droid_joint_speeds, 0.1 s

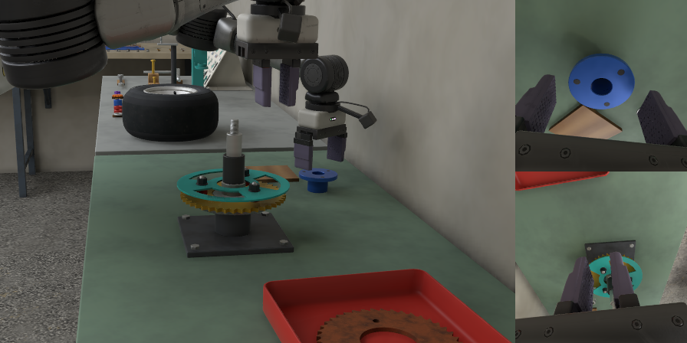R joints 83 58 -71 105 90 -104 -58, 504 -334 271, 0 0 -100, -97 -23 0, 23. L joints 81 19 -97 63 87 -77 -2, 643 126 68, 0 0 -100, -73 -68 0, 94. Torso joints 374. Base. Camera 419 -1238 418, 7 96 -27, 100 -6 3

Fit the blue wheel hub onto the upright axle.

[0.00, 0.00, 0.00, 0.00, 0.00, 0.00, 0.00, 0.76, -0.02, -0.01, 0.00, -0.05, 0.00, 0.01, -0.03, 0.00, 0.000, 0.000, 0.000, 0.00]
